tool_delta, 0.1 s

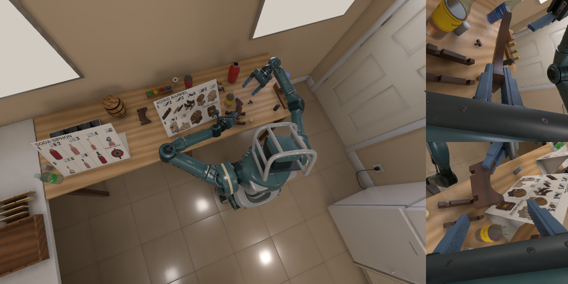R 302 1093 682, -62 58 -53, -74 -66 14, 91. L 220 1167 545, 61 39 69, 70 -67 -24, 14. Base. Camera 1380, 7 95 29, 100 -7 0

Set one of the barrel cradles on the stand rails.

R500500500 L466494540529494513486 B500500500
